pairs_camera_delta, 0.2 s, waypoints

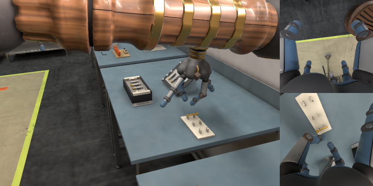R 202 27 901, -7 90 43, -58 -39 72, 18, tips 0 -19 179, 145 0 159, 0 18 178, -144 0 159. L -548 -242 1091, 4 89 46, 80 25 -55, 195, tips 0 110 179, 110 0 179, 0 -110 179, -110 0 179. Base. Camera 521, -4 -89 -46

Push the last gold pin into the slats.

R: position x=+27 y=+17 z=-15 rotation rx=-1.9 ry=+13.0 rz=+7.6 grip=-1 thumb thumb_x=+0 thumb_y=+1 thumb_z=+0 index index_x=+1 index_y=+0 index_z=-1 middle middle_x=+0 middle_y=+0 middle_z=+0 ring ring_x=-3 ring_y=+0 ring_z=-2 | L: position x=+0 y=+0 z=+0 | base forward=+0 left=+0 turn_left=+0.0
